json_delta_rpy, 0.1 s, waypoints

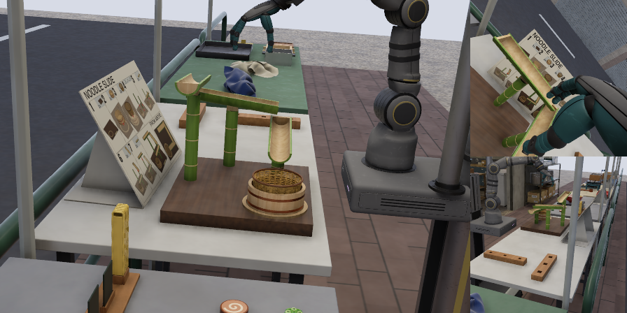R 453 160 362, 1 -1 -100, 100 1 1, 70, tips 11 -2 104, 18 81 105, 3 81 105. Base. Camera 393 1635 582, 5 -95 -32, -99 -8 6

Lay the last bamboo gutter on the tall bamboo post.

{"done": true}
